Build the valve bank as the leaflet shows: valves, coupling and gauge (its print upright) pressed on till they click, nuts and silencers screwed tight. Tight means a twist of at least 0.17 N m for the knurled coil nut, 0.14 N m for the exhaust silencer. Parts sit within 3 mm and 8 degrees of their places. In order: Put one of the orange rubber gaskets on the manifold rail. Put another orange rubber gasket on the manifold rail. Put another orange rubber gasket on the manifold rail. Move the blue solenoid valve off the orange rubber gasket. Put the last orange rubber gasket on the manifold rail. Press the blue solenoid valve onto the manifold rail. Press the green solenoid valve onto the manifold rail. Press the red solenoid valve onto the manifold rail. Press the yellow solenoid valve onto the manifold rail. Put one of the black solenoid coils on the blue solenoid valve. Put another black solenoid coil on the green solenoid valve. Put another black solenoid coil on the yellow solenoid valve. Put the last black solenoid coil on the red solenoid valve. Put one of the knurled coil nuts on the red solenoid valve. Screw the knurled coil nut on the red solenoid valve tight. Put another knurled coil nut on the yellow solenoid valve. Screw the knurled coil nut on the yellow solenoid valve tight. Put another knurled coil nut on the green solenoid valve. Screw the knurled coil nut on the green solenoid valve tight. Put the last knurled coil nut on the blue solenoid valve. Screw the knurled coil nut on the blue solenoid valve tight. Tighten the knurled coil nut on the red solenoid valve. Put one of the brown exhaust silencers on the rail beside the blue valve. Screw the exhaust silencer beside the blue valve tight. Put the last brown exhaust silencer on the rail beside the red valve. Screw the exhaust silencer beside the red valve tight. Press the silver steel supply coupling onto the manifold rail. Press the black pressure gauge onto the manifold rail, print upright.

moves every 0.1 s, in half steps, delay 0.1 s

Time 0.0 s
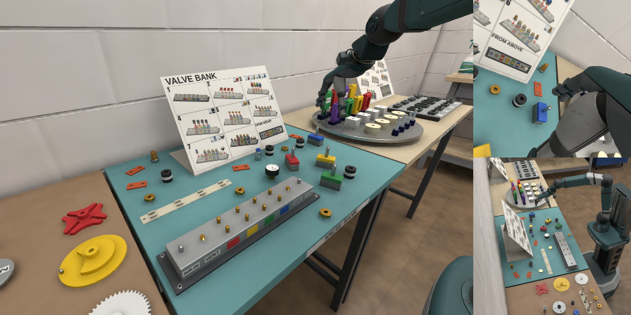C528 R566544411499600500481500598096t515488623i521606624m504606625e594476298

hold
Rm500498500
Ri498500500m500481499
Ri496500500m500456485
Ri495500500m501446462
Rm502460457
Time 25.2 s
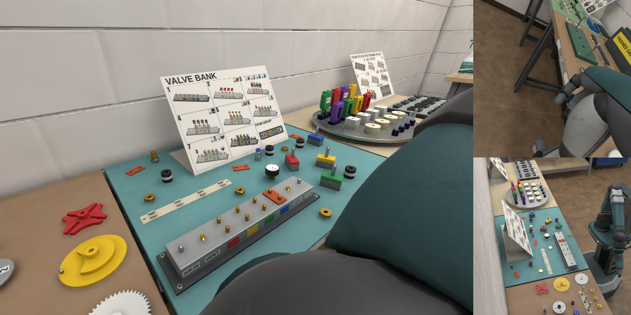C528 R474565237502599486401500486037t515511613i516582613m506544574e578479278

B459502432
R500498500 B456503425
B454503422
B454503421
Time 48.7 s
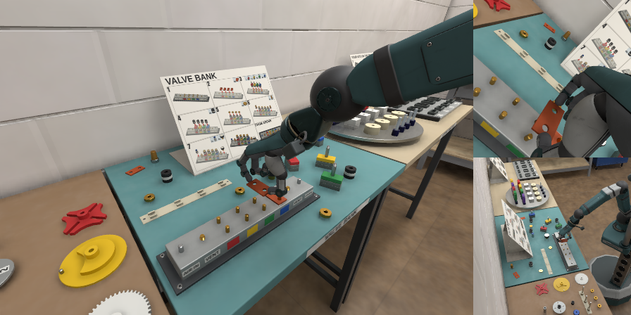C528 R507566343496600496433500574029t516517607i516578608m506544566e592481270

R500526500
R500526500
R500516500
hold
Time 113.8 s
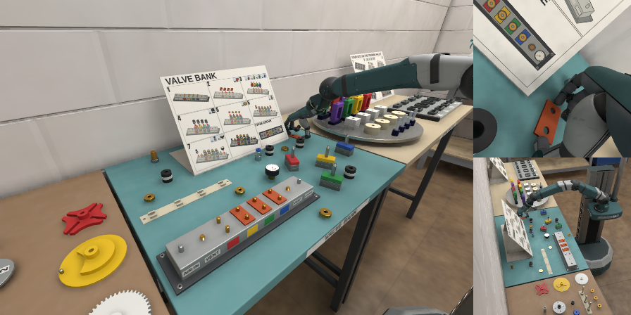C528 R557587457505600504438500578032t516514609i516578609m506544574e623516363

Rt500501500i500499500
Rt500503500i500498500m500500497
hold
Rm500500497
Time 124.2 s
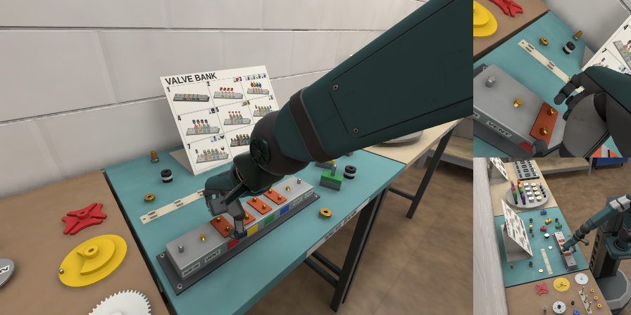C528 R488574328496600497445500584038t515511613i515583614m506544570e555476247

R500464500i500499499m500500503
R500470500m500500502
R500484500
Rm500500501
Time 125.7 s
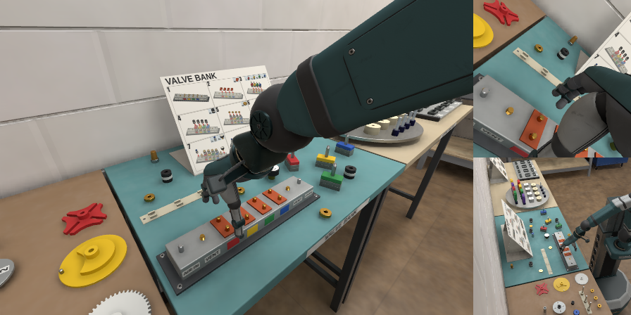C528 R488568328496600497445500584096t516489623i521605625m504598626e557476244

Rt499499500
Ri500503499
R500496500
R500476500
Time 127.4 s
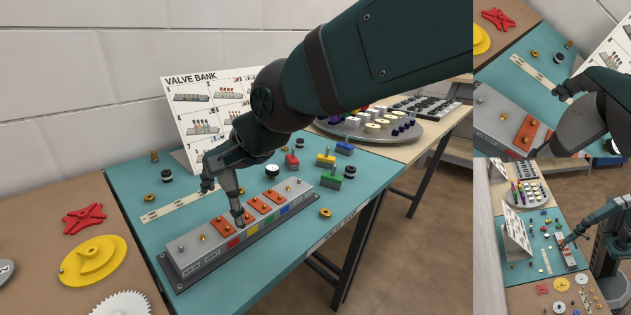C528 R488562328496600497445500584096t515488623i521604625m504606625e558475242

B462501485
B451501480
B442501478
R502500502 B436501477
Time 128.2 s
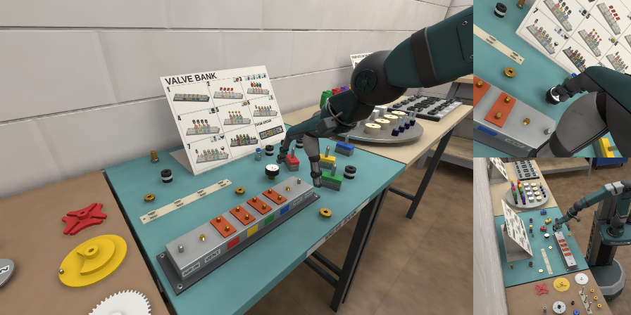C528 R537562360496600498455500590096t515488623i521604625m504606625e599475268

B450501481
B461501484
B473500491
B487500496
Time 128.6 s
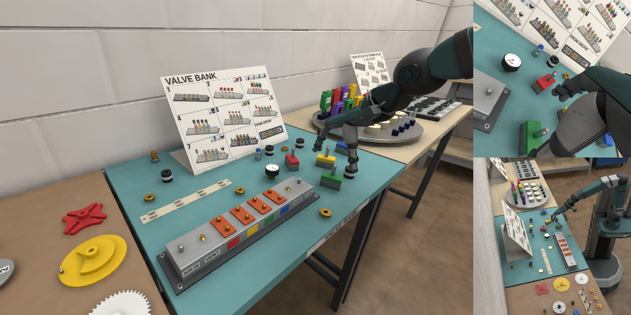C528 R560562371496600498460500592096t515488623i521604625m504606625e615475275

R498500498
hold
hold
hold
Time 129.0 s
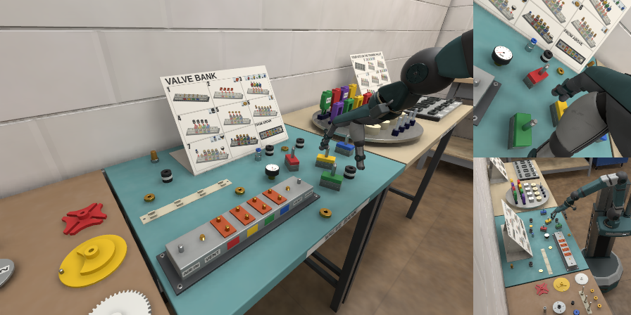C528 R561562372496600498460500592096t515488623i521604625m504606625e615475276

hold
R507492523503496495500t500506501i500497501m500496500
R516486550508492490500t500516501i500488501m500488500
R526490574511488485500t500515501m500488500
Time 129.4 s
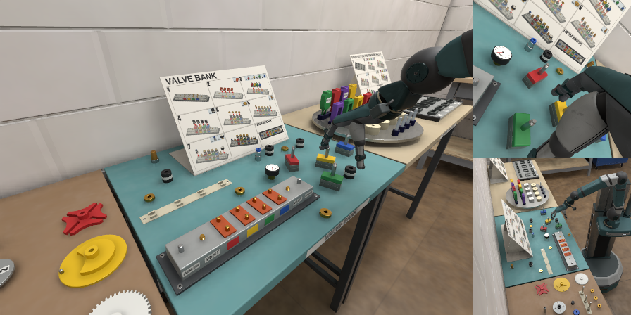C528 R562561375498600499459500591096t515492624i521602625m504604625e614476278

R531498588512484481500t500512500i500491499m500488500
R538502594514484479500t500505500i500492499m500489500
R544504595514484479500t500504500i500497500m500495500
R551504589514486481500t500501500m501500500
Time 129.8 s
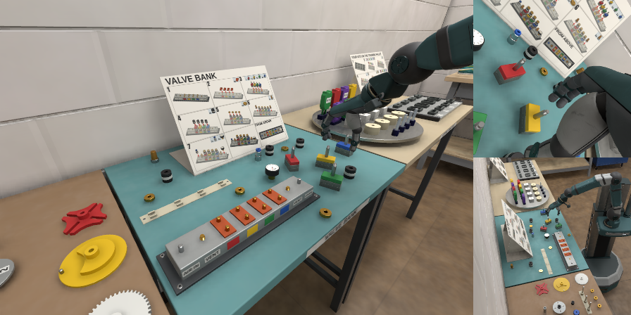C528 R569561393511599508449498586066t515506624i521587625m504588625e611478290

R555506587514486481500t500506500i500498500m500500499
R556508582512486479500t500501500m500497500
R554508574512488481500t500503500i500499500m500498500
R542508557509492486500t500498500i500499500m500498501
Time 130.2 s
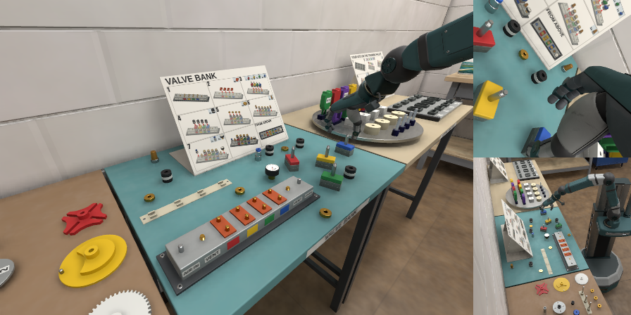C528 R580562411523596518440499580061t515510624i521586625m504586625e610481301

R530508535506494491500m500499500
R516506519
R508506509502498498500
R503504504
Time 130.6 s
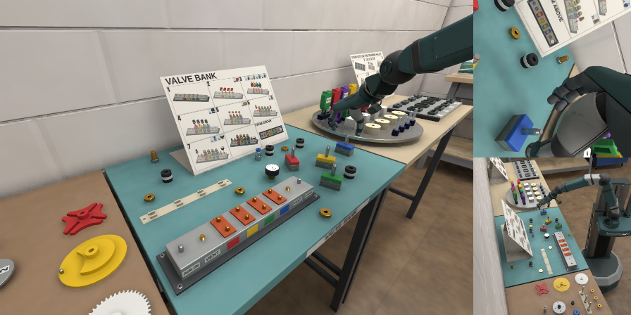C528 R585563418528593522438500578062t515508624i521585625m504585625e610483305

hold
hold
hold
hold
R506520501
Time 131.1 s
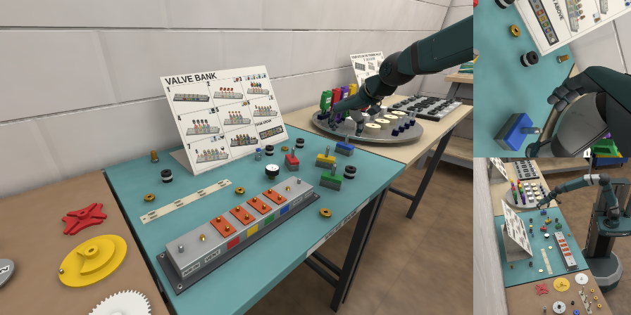C528 R585564418528593523437500578062t515508624i521585625m504585625e610483305

R511542504500502500500
R511558506
R511562506500502500500
R509552506500502500500
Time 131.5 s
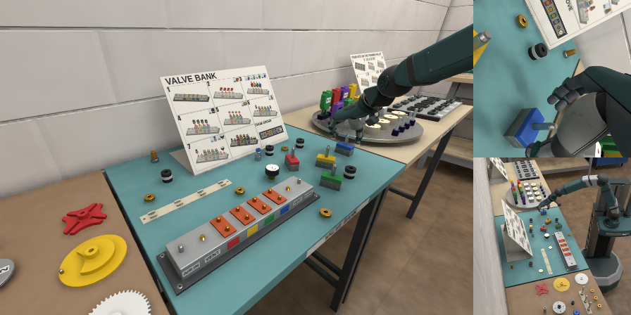C528 R588574419529593522439500579062t515508624i521585625m504585625e610485309

R507538505
R502518502
hold
hold
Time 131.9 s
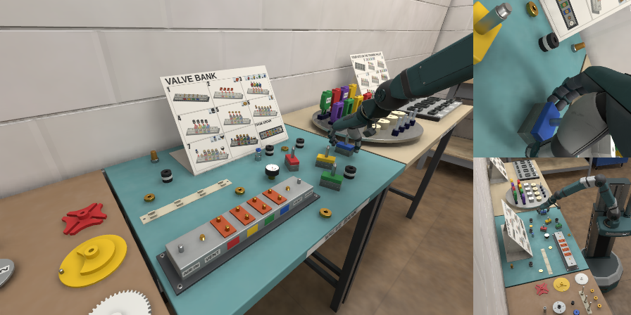C528 R588579419529593522439500579062t515508624i521585625m504585625e609486311

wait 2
R500500500t500505500i500495500m500495500
hold
Ri500495500m500495500
Rt500504500i500495500m500495500
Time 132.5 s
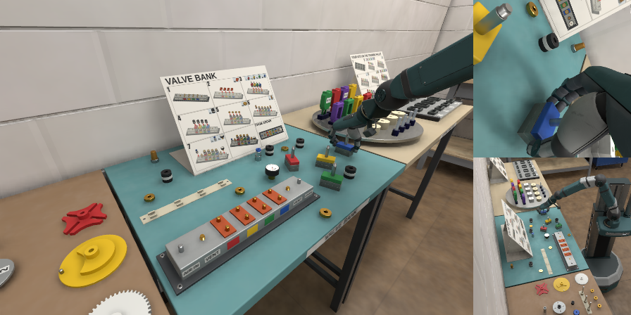C528 R588579419529593522439500579053t515512625i521580625m504580625e609486311

Rt500504500i500495500m500495500
Rt500499500i500495500m500499500
Rt500503500i500499500
Rt500504500
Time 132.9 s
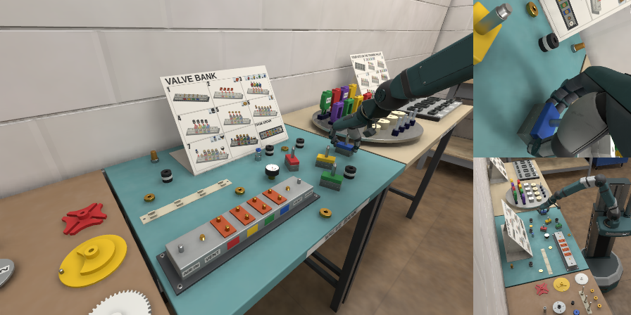C528 R588579419529593522439500579050t515512625i521577626m504578625e609486311

R500500502497506505500t500506500i500499500m500499500
R501500504492516512500i500498500m500498500
R503500504489524517500i500497500
R503500504490526519500
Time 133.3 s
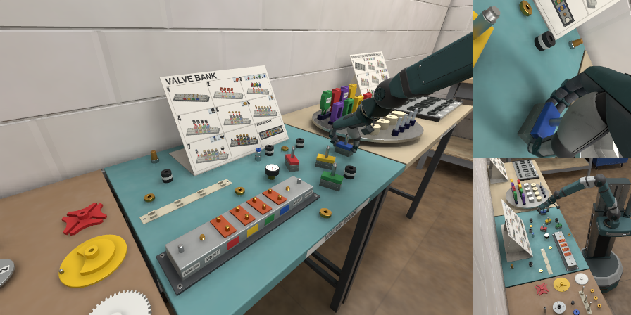C528 R588579420524596515447500585049t515514625i521578626m504578625e610487312

R505500503490528519500i500497499
R505500503490528519500
R504502501492528518500
R502502502494528520500
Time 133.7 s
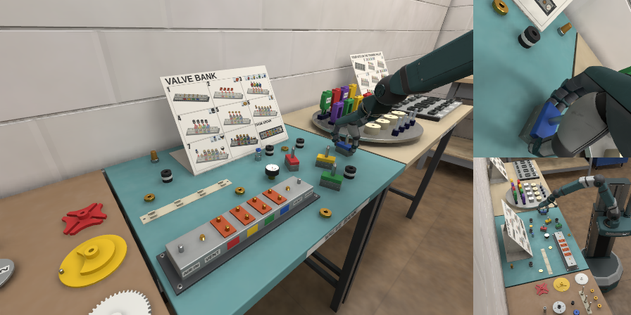C528 R589579420513599505464500593049t514514625i521577625m504578625e610488314

R502502502494528520500
R504502501496528519500
R504502501496528519500t502504499
R504502499498528519500
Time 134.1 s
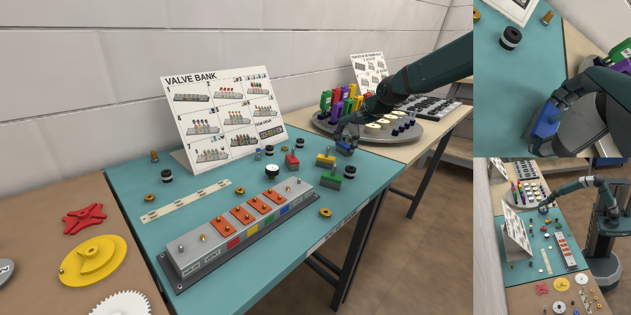C528 R589579420501600500481500598049t514514625i521577625m504578625e610488314

R502504500499522515500
R502506500500512508500
R502508500
R500508500
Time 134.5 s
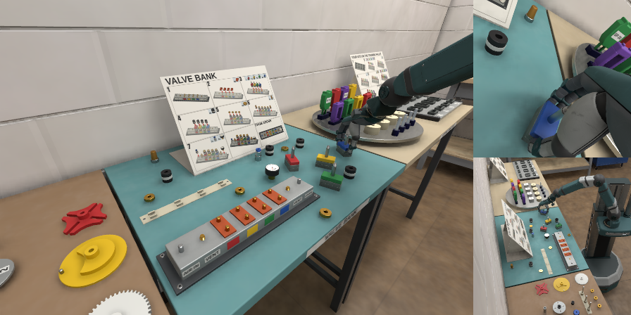C528 R589580420492600500494500600049t515514624i521577625m504578625e611488314

R500508500
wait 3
R500502500t501508500i500496500m500497499
R500500500t501513499i500493500m500495499
Rt501514499i500492499
Rt501514498i499491499m500494499
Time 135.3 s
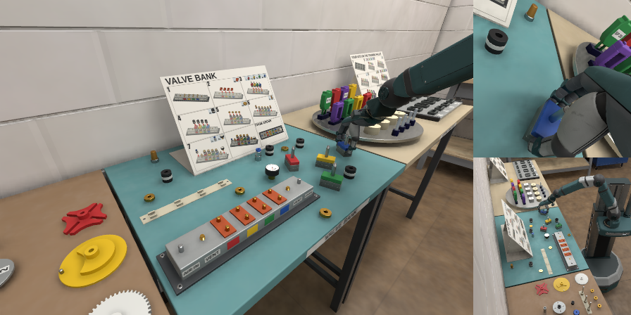C528 R589580420492600499494500600047t516515624i521577625m504577625e611488314

hold
R500500500
R502496500
R502488500
R500468500
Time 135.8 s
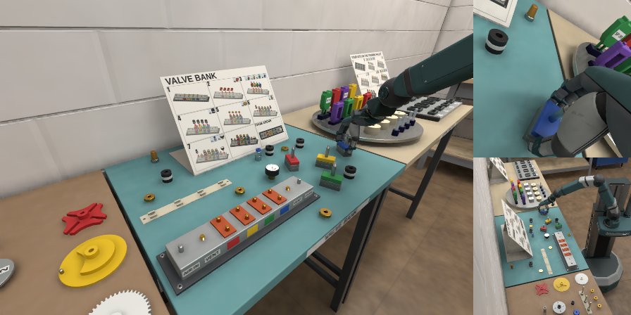C528 R589580420493600499494500600047t516515624i520577625m504577625e611487314

R498450498
R485432489500496500500
R472422475500494500500
R455428458500490500500
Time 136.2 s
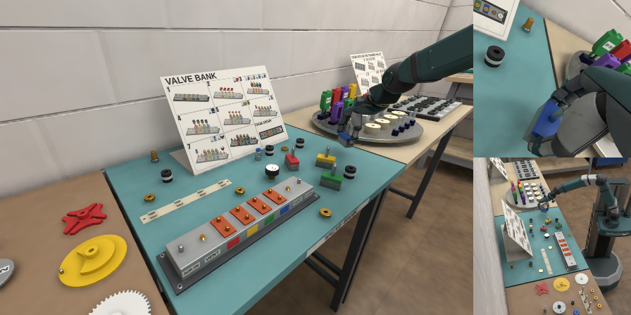C528 R586567418493600499492500600047t516515624i520577625m504577625e611484308

R442442449500488500500
R434460440500484500500
R429470435498484500500
R426480430498482500500
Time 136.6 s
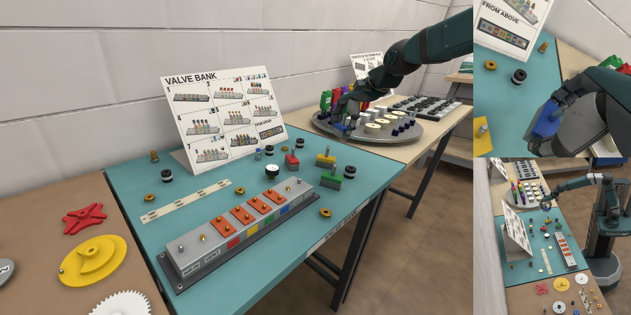C528 R574558406493600499482500598047t516515624i520577625m504577625e610480297

R426484430498482500500
R431488424500482500500
R434488420500482500500
R438488417500482500500t499514499i500491499
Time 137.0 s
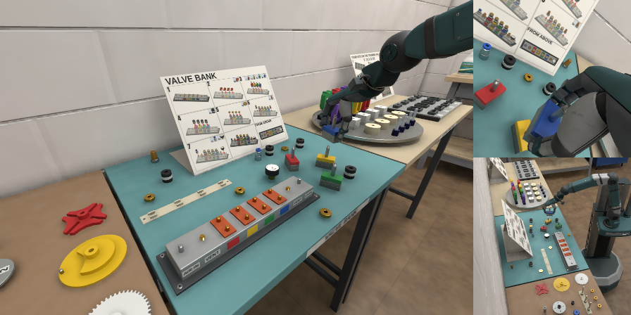C528 R562555393493600498471500596047t516515624i520577625m504577625e610478290

R442490420498482500500
R453492430498484500500
R463492442498488500500
R479494466
